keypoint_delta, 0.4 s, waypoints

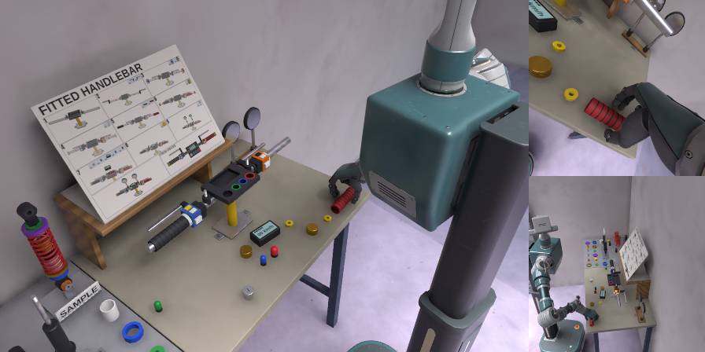R 219 895 1017, 0 100 0, -79 0 61, 46, tips 15 16 124, 24 78 125, 6 77 125, -10 40 66, -21 39 60. Base. Camera 924, -2 62 78, 100 3 0

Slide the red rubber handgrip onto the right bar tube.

R499508500497501503504501497t500501500i499499500m500499500r500500500l500500500 B500500500
